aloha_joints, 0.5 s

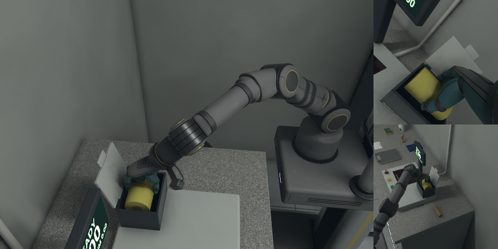R joints -19 46 40 55 -62 65 60, 568 332 136, 4 -2 -100, 100 -1 4, 36, tips 14 8 105, 13 75 107, 5 38 53. Torso joints 535. Camera 396 796 802, 9 -72 -68, -99 -11 -1
[-0.335, 0.806, 0.700, 0.966, -1.075, 1.132, 1.047, 0.44, 0.014, 0.008, 0.105, 0.013, 0.075, 0.107, 0.005, 0.038, 0.053, 0.535]

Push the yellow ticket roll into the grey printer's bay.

[-0.323, 0.819, 0.666, 1.066, -1.097, 1.044, 1.126, 0.26, 0.015, 0.039, 0.099, 0.015, 0.044, 0.103, 0.005, 0.038, 0.053, 0.536]
